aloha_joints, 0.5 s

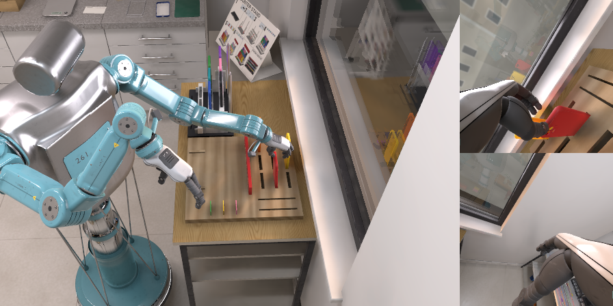R joints 96 6 -42 76 42 -115 44, 539 -73 606, 0 0 -100, 100 0 0, 96, tips 15 -12 123, 21 106 124, 4 106 125. L joints 30 28 -3 74 -2 -73 23, 537 503 187, -10 24 -96, -86 -51 -4, 27, tips 14 -26 124, 21 -68 125, 4 -68 125. Torso joints 461. Base. Camera 989 -552 1466, -36 56 -75, 84 54 0
[0.528, 0.488, -0.060, 1.296, -0.041, -1.269, 0.395, 0.28, 0.014, -0.026, 0.124, 0.021, -0.068, 0.125, 0.004, -0.068, 0.125, 1.668, 0.113, -0.742, 1.335, 0.740, -2.012, 0.767, 1.00, 0.015, -0.012, 0.123, 0.021, 0.106, 0.124, 0.004, 0.106, 0.125, 0.461, 0.000, 0.000, 0.000]

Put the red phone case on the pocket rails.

[0.446, 0.485, -0.052, 1.401, -0.089, -1.250, 0.449, 0.28, 0.015, -0.026, 0.124, 0.021, -0.068, 0.125, 0.004, -0.068, 0.125, 1.668, 0.112, -0.742, 1.334, 0.740, -2.011, 0.767, 1.00, 0.015, -0.012, 0.123, 0.021, 0.106, 0.124, 0.004, 0.106, 0.125, 0.461, 0.000, 0.000, 0.000]
